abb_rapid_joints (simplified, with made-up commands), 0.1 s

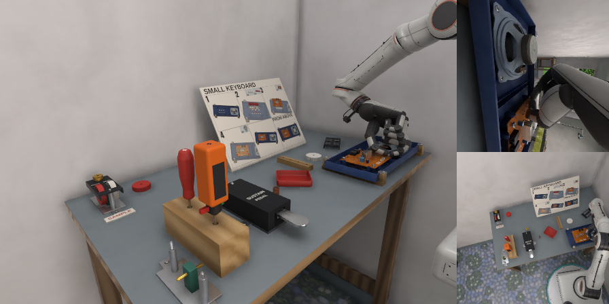R joints 19 39 86 -69 148 50, 426 -137 39, -43 60 -67, -82 -57 1, 0, tips 24 54 155, 26 77 157, 9 64 89, -14 60 80, -31 60 72. Torso joints 441. Camera 55 762 364, 77 -55 -33, -59 -80 -4
MoveAbsJ [19.4,38.8,85.9,-69.4,147.9,49.9], v10, fine, tool0;
g_MoveTo 0.0;
Set_thumb [24.3,53.7,155.1];
Set_index [26.1,76.8,157.4];
Set_middle [9.5,64.3,89.0];
Set_ring [-14.5,59.9,79.7];
Set_little [-31.3,59.7,72.2];
Set_torso [440.7];

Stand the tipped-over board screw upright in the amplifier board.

MoveAbsJ [19.4,38.7,86.1,-69.4,147.9,49.9], v10, fine, tool0;
Set_thumb [24.3,58.7,152.6];
Set_index [27.0,71.1,154.1];
Set_middle [9.5,64.3,88.9];
Set_ring [-14.5,61.8,78.7];
Set_little [-30.4,58.7,72.7];
